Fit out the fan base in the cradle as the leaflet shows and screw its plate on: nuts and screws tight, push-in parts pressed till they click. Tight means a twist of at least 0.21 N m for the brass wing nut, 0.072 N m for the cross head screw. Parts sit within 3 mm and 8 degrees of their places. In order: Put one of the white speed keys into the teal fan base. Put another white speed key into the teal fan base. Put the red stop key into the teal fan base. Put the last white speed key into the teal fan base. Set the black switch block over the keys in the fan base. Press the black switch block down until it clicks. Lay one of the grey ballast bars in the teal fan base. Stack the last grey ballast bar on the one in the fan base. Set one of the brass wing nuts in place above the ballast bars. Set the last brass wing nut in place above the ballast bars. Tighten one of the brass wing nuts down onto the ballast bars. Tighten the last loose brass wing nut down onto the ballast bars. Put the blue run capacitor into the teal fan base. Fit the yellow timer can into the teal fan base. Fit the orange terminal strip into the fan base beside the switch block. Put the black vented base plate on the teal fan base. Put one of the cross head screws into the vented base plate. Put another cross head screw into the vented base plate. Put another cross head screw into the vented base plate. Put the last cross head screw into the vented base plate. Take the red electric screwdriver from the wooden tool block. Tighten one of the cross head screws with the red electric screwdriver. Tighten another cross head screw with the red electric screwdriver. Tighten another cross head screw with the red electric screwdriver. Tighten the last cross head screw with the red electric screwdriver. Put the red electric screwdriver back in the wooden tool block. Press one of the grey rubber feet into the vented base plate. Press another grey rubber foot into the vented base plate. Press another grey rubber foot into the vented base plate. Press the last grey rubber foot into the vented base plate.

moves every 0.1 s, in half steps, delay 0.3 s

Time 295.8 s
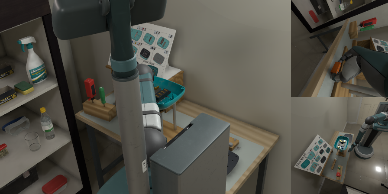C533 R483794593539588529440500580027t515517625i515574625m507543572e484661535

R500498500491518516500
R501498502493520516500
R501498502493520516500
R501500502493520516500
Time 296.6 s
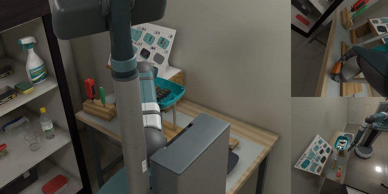C533 R482794593522597509465500594027t515517625i515574625m507543572e486658534

R502500499497520514500
R502500499497520514500
R502500499499520513500
R502500499499518513500
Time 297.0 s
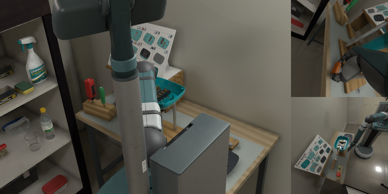C533 R482794593512599503480500598027t515517625i515574625m507543572e487658534

R501500497498518511500
R500500500499512509500
R500500500
hold
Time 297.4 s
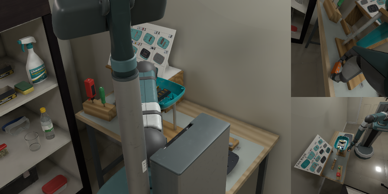C533 R482794593503600500494500600027t515517625i515574625m507543572e487658534

hold
Rt500501500i500499500
Rt500499500i500499500
R500494500t500498500i500502500
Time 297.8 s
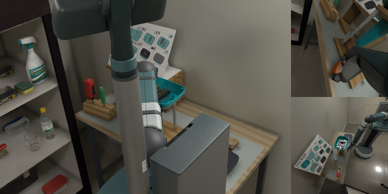C533 R482794593500600500497500600027t515517625i515574625m507543572e488658534

R500488500t500496500i500505500
R500488500t500492500i500509500m500500501
R500490500t500495500m500500502
hold
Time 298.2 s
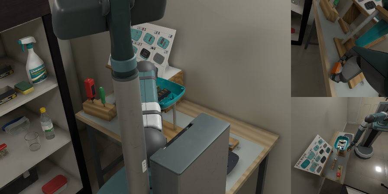C533 R482792593500600500497500600029t515515625i515576625m507543572e488657534

hold
Rm500500501
hold
R500500500499498498500
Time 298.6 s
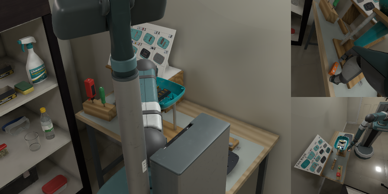C533 R482791593500600500497500600038t515510625i515583625m507543574e488656534

R496504500501496497500
R493508498501494497500
R495510498
R496508500499498498500
R497506499
R499504498
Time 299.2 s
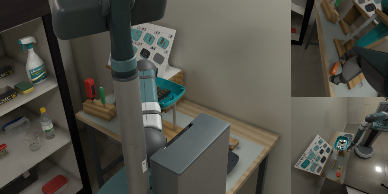C533 R482792592501600500495500600038t515510625i515583625m507543574e487657534

hold
hold
Rt500505500i500495500
hold
